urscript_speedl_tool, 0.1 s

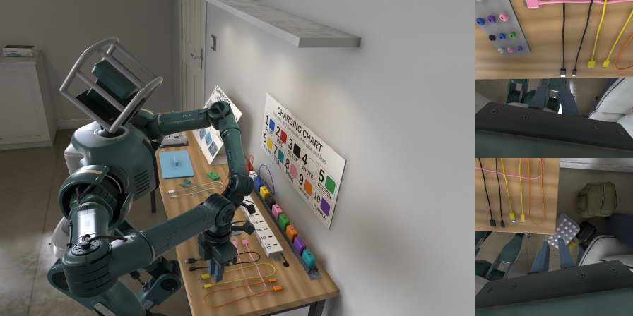R -10 729 680, 0 100 0, 57 0 -82, 18. L -40 796 927, -44 90 1, -2 0 -100, 26. Base. Camera 910, 3 49 87, 100 -6 0

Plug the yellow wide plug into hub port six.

speedl(in_tool([-0.007, 0.004, 0.004, 0.00, 0.00, 0.00]), a=5) # right
rq_move(213) # right
speedl(in_tool([0.039, 0.239, 0.098, -0.43, -0.16, -0.71]), a=5) # left
rq_move(195) # left
set_base([0.000, 0.000, 0.00])
